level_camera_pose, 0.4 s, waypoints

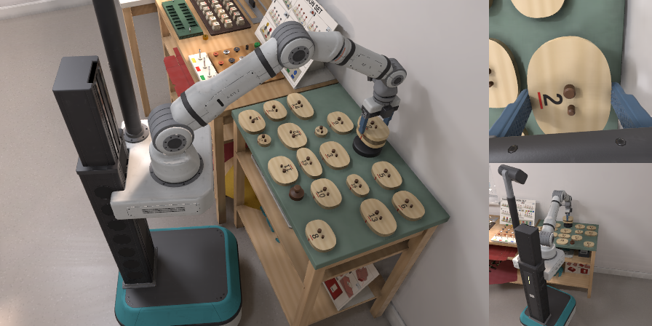R 454 1052 1081, 0 100 0, 93 0 37, 84. Base. Camera 1156, 1 76 65, 100 -1 0
R614763520500600500593500537084 B500500500

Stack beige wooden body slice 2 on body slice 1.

R613767520500600500593500537073
